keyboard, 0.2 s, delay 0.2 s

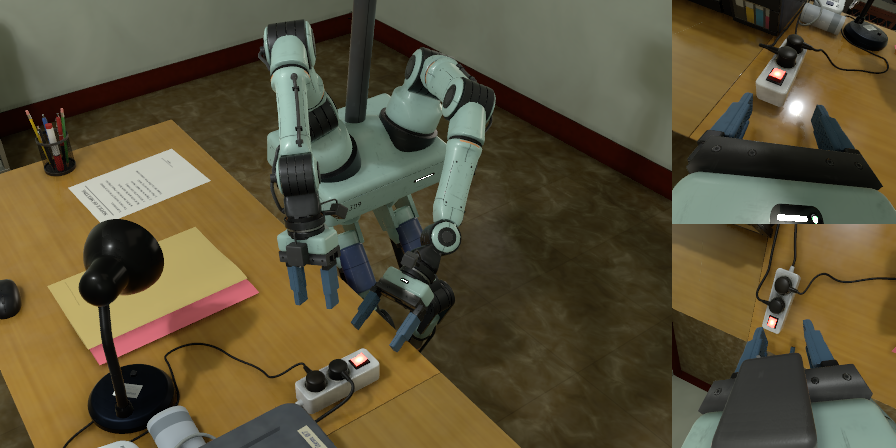R -64 924 1043, 10 95 -30, -87 23 44, 53. L 44 1055 1089, -58 47 -66, -75 0 66, 83. Camera 1105, -2 59 81, 100 3 0

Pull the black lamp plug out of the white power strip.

R> a2 f29 s17 k3 q4 j6 x3
